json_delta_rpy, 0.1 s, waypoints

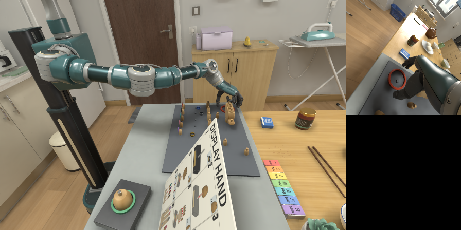R 772 -81 42, 1 -1 -100, 98 -21 1, 82, tips 15 -1 124, 23 95 125, 6 95 125, -10 40 66, -21 39 59. Base. Camera 498 -838 513, -1 83 -55, 100 -5 -9

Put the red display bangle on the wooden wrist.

{"arm": {"position": {"x": -0.1, "y": 0.7, "z": -18.6}, "rotation": {"roll": 0.0, "pitch": -0.1, "yaw": 0.0}, "grip": 0.86, "thumb": {"thumb_x": -0.8, "thumb_y": -0.3, "thumb_z": 0.0}, "index": {"index_x": 0.9, "index_y": 0.2, "index_z": 0.0}, "middle": {"middle_x": 0.0, "middle_y": -0.8, "middle_z": 0.0}, "ring": {"ring_x": -0.1, "ring_y": 0.2, "ring_z": -0.5}, "little": {"little_x": -0.6, "little_y": 0.0, "little_z": 0.2}}, "base": {"forward": 0.1, "left": -0.6, "turn_left": 0.0}}
